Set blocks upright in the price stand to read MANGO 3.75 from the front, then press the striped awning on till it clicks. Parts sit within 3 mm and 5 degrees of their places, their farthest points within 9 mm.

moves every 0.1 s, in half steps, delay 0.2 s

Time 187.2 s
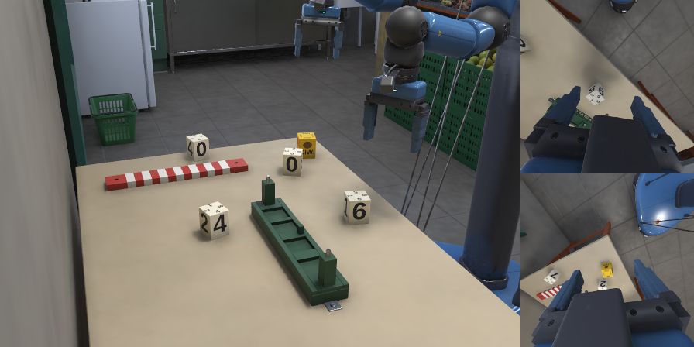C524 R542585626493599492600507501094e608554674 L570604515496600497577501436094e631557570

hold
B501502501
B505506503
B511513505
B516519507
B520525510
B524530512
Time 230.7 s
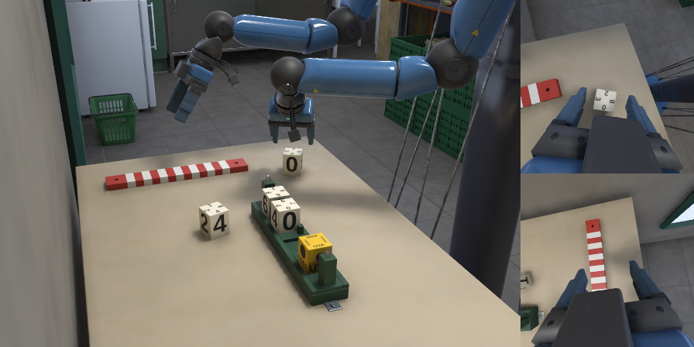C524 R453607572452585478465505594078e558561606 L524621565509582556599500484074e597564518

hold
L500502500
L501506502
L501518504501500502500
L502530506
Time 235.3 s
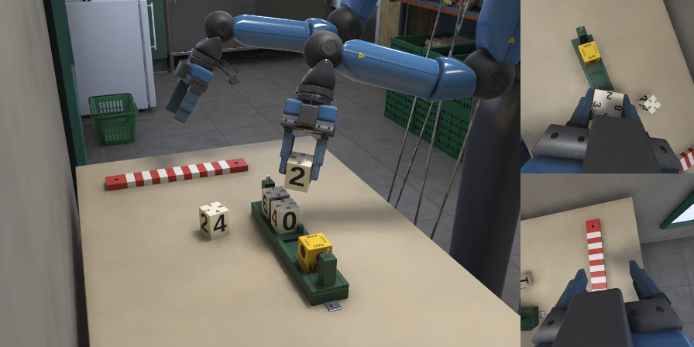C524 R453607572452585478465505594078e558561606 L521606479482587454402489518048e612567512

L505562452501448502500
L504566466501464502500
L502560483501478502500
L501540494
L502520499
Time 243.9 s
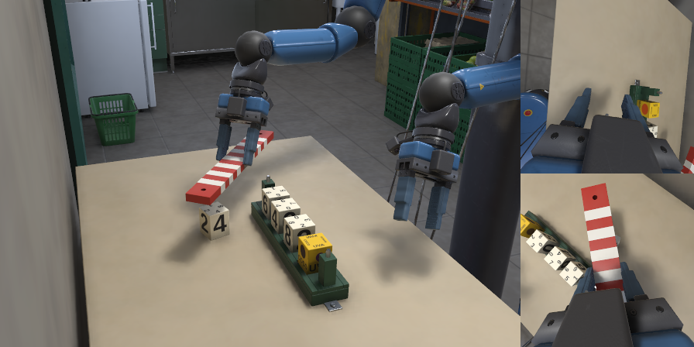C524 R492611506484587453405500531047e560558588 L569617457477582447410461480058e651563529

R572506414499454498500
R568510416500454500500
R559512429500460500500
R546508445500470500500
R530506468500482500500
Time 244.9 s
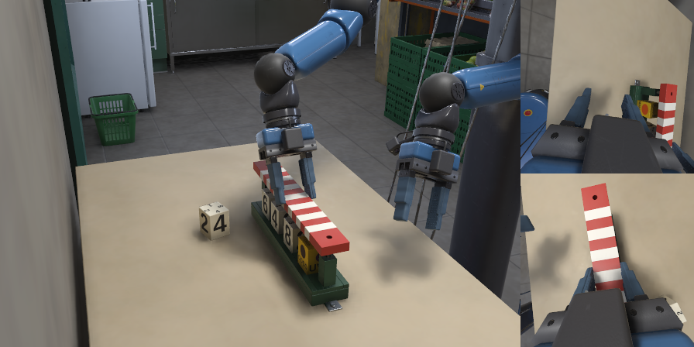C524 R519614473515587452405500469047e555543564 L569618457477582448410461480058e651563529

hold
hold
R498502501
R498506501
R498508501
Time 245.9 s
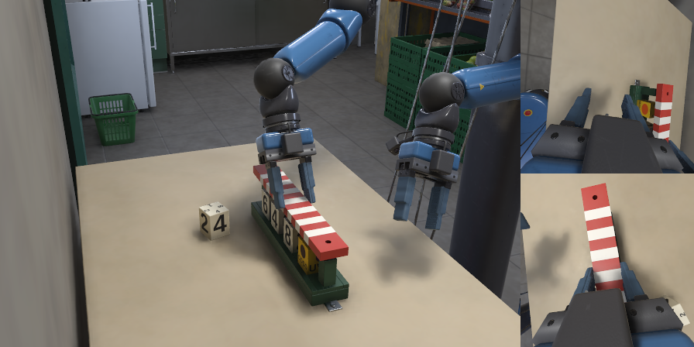C524 R519617473515587453405500469047e554543564 L569618457477582448410461480058e651563529

R500510500
R500510500
R500508500
R500512503
R500516503
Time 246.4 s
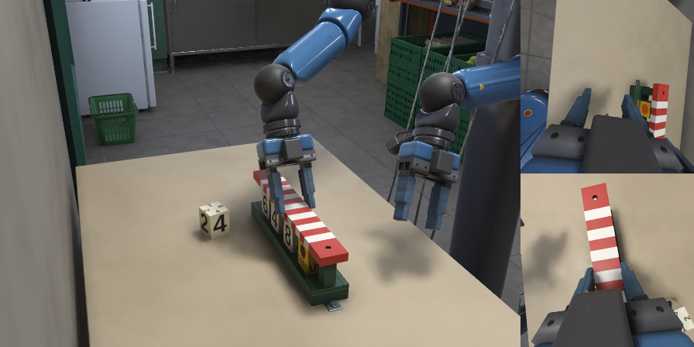C524 R519619473515586452405500469047e554541562 L569617457476582448410461480058e651563529

R500518503
R498520501
hold
hold
hold
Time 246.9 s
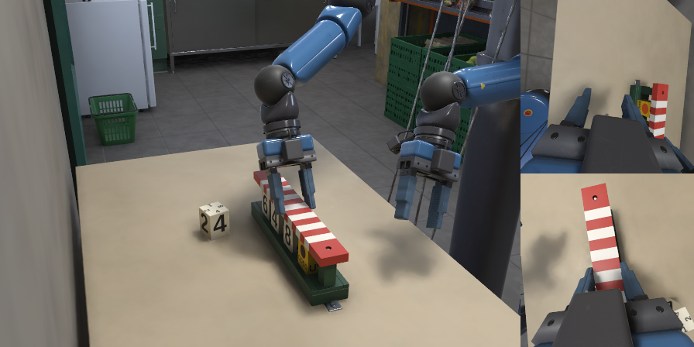C524 R519620473515586452405500469047e553540561 L570617457476582447410461480058e651562529

R498514501
R498506501
R498500501
R497494500
hold
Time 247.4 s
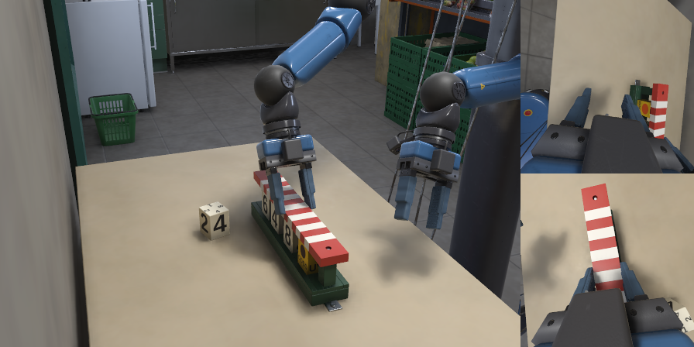C524 R519620473515586452405500469047e553541562 L570617457476582447410461480058e651563529

hold
R497496500501500502515
R497498500
hold
hold
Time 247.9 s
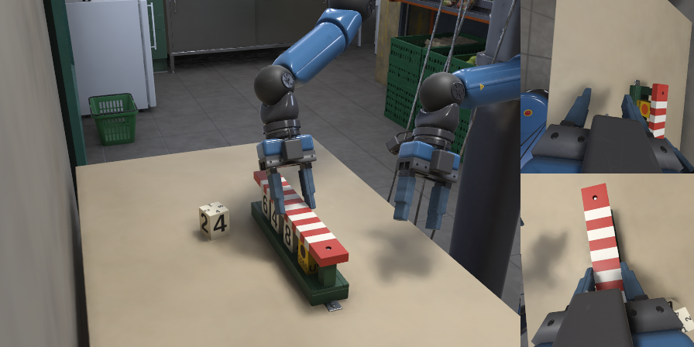C524 R519620473515586452405500469047e554541563 L569617457476582448410461480058e651563529

hold
hold
hold
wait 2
R500490500
R501478502
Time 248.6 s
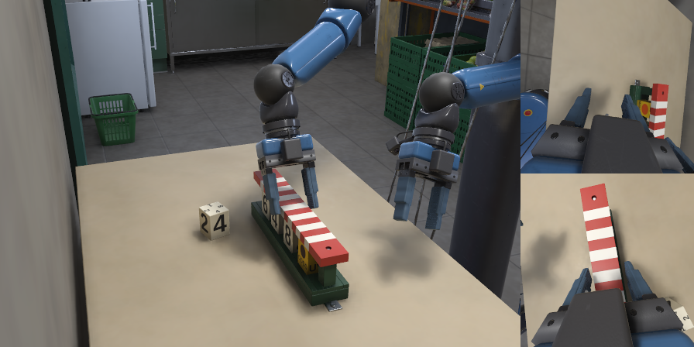C524 R519619473515587452405499469062e553541562 L569617457477582448410461480058e651563529

R507454505
R513432513
R527426530
R539434545
R548458556
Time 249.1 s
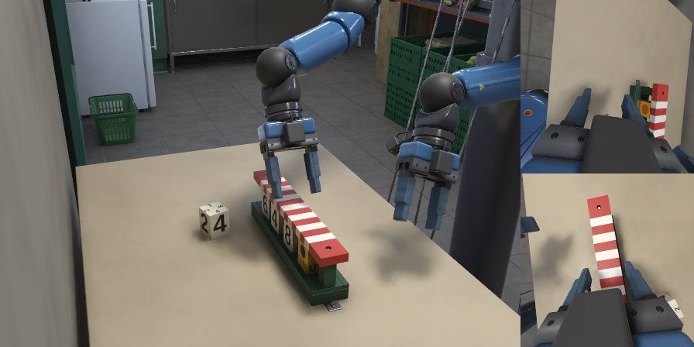C524 R520610474515587452405499469062e557547567 L569618457477582448410461480058e651563529

R555480561
R550494555
R540500543
R526502525
R513502513
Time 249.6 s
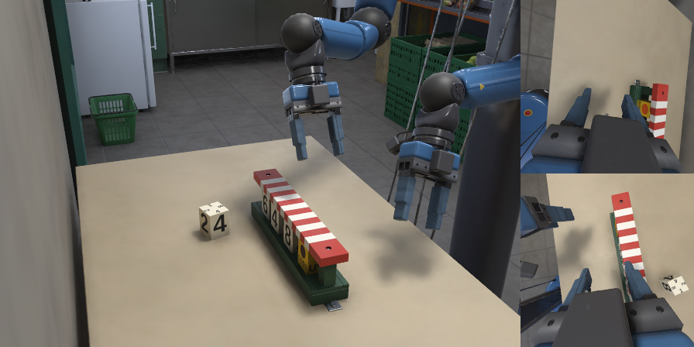C524 R533599489514587452405499470062e569559583 L569617457476582448410461480058e651563529

hold
R500500500
hold
hold
hold
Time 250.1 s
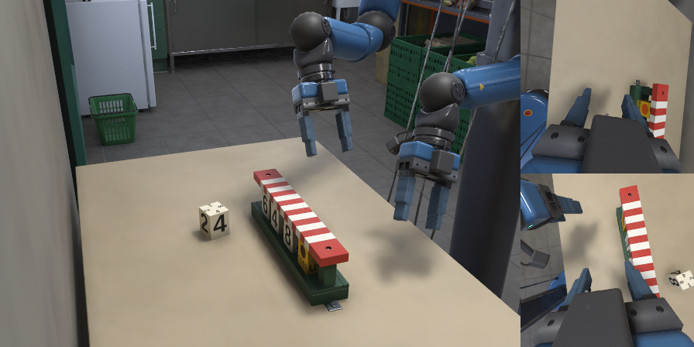C524 R536599493515587452405499469062e571561586 L569617457477582448410461480058e651563529

hold
hold
hold
hold
hold
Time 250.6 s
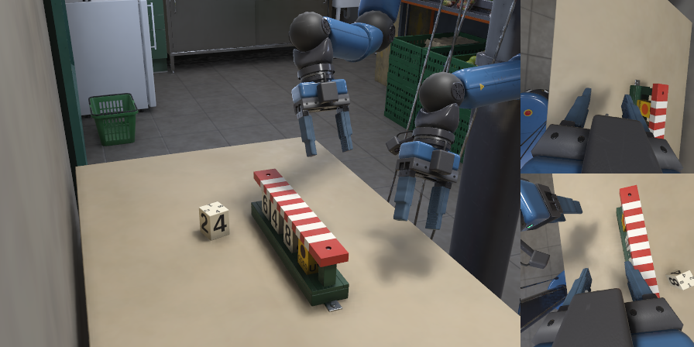C524 R536599493515587452405499469062e571561586 L569617457477582448410461480058e651563529

hold
hold
hold
hold
hold
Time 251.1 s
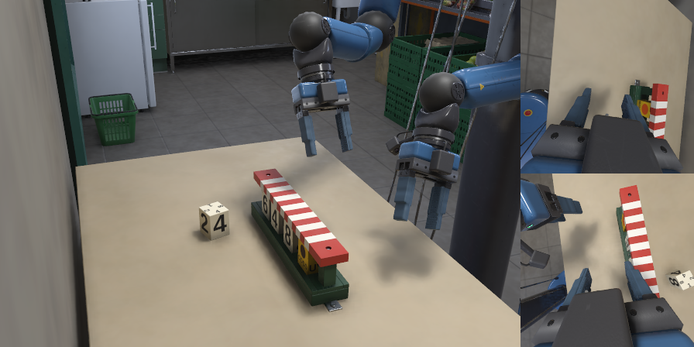C524 R536599493515587452405500469062e571561586 L569617457477582448410461480058e651563529

done
